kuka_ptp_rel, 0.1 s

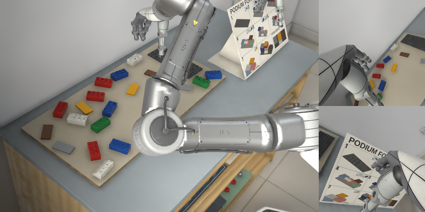R joints 78 60 -42 105 -112 96 -126, 610 -175 249, 0 0 -100, 100 0 0, 104, tips 9 -10 133, 25 112 135, 7 113 135, -11 113 131. L joints 49 88 -7 123 88 -96 47, 535 412 336, 0 0 -100, -100 0 0, 93, tips 9 10 133, 21 -112 135, 6 -87 131, -12 -96 132. Torso joints 573. Base. Camera -295 985 979, 60 -45 -66, -54 -84 9

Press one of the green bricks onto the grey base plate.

L: GRIP(73.5)
L: SET_middle({middle_x 0.7, middle_y 2.2, middle_z -9.0})
L: SET_ring({ring_x 0.7, ring_y 4.2, ring_z -18.3})
